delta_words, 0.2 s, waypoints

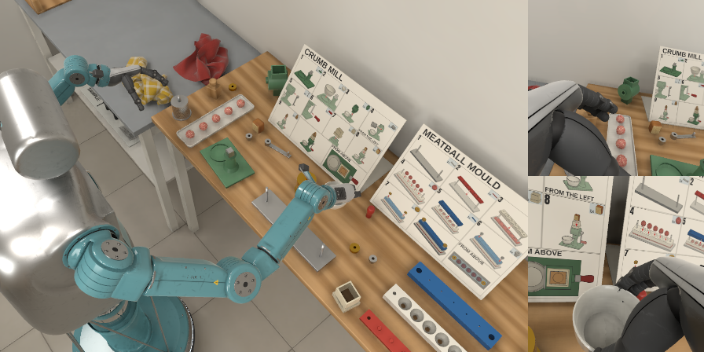R 219 1194 744, -7 91 41, 99 0 16, 74, tips 15 5 124, 24 94 125, 6 93 125. L -329 1065 1024, 69 61 -37, -49 2 -87, 96, tips 15 12 123, 24 -105 124, 6 -106 125. Base. Camera 2150, 1 83 56, 100 -1 0

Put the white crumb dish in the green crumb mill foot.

R left 14 up 51 away 9 ccw 2 close 15t502532496i499484500m500485498 L right 0t500500500i500500500
